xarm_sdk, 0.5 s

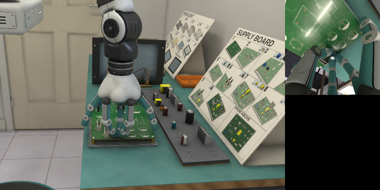R 428 -306 39, 1 -1 -100, -18 -98 1, 10, tips 0 -13 146, 89 -29 145, 7 10 146, -8 11 146, -91 -30 145. Base. Camera 366 -926 376, 17 92 -36, 99 -16 7
arm.set_servo_cartesian([428.2, -306.0, 38.8, 179.4, -0.7, -10.1])
arm.set_gripper_position(54)
arm.move_thumb(0.0, -13.0, 146.0)
arm.move_index(89.0, -28.8, 144.9)
arm.move_middle(7.4, 10.3, 146.3)
arm.move_ring(-8.1, 10.5, 146.2)
arm.move_little(-91.1, -29.9, 144.6)
base.move(0.0, 0.0, 0.0)

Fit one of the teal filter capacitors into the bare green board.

arm.set_servo_cartesian([429.7, -304.7, 51.7, 179.4, -0.6, -9.4])
arm.set_gripper_position(78)
arm.move_thumb(0.0, -15.2, 145.3)
arm.move_index(88.6, -28.6, 145.1)
arm.move_middle(8.1, 11.7, 145.0)
arm.move_ring(-9.2, 11.3, 145.2)
arm.move_little(-90.8, -29.9, 144.8)
base.move(-0.1, 0.0, 0.0)
